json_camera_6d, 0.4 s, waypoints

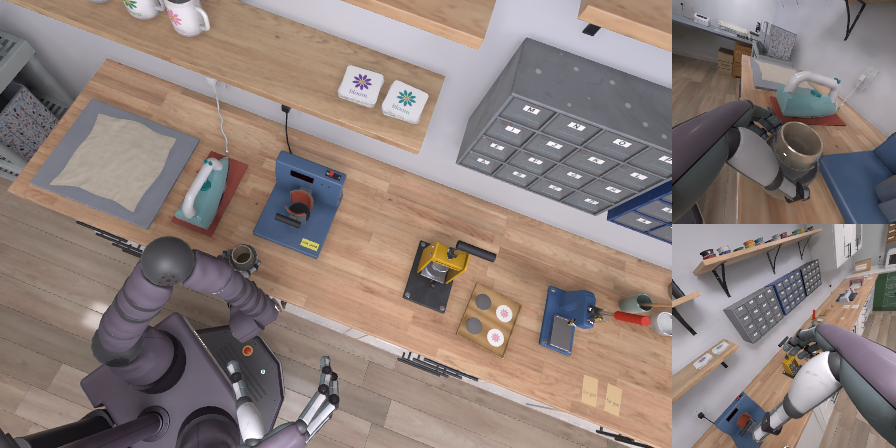R -83 210 567, -5 -59 81, 100 2 8, 114, tips 15 -24 137, 21 109 141, 4 109 141, -13 110 136, -28 111 118. L -296 111 1234, 21 -52 83, 94 33 -3, 80, tips 16 7 142, 20 -89 141, 4 -88 140, -13 -87 136, -27 -87 121. Camera 1302, 9 -33 -94
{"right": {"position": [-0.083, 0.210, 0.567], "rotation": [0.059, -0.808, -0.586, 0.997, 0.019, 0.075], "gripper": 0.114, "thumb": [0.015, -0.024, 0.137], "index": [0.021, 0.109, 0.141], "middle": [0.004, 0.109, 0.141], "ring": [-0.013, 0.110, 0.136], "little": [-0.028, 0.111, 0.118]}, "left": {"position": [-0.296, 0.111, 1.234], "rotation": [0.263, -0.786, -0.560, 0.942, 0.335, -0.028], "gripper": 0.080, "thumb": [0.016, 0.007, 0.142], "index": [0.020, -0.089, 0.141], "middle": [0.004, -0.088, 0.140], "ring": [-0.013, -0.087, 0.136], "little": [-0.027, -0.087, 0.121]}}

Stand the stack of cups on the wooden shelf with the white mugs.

{"right": {"position": [-0.083, 0.209, 0.566], "rotation": [0.058, -0.808, -0.586, 0.997, 0.018, 0.074], "gripper": 0.114, "thumb": [0.015, -0.024, 0.137], "index": [0.021, 0.109, 0.141], "middle": [0.004, 0.109, 0.141], "ring": [-0.013, 0.110, 0.136], "little": [-0.028, 0.111, 0.118]}, "left": {"position": [-0.266, 0.013, 1.134], "rotation": [0.301, -0.772, -0.560, 0.917, 0.396, -0.054], "gripper": 0.065, "thumb": [0.014, -0.030, 0.142], "index": [0.020, -0.064, 0.137], "middle": [0.004, -0.074, 0.138], "ring": [-0.012, -0.078, 0.135], "little": [-0.027, -0.087, 0.121]}}
